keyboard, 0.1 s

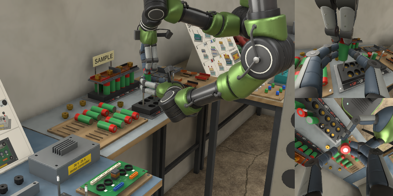R 8 433 1383, 1 100 0, 31 0 -95, 30, tips 0 -24 145, 12 23 147, -12 23 146. L 15 475 1372, -59 -1 81, 81 0 59, 21, tips 0 18 145, 12 -19 146, -12 -19 147. Base. Camera 1463, 1 37 93, 100 -2 0

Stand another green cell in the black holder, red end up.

R> x9 L> x15
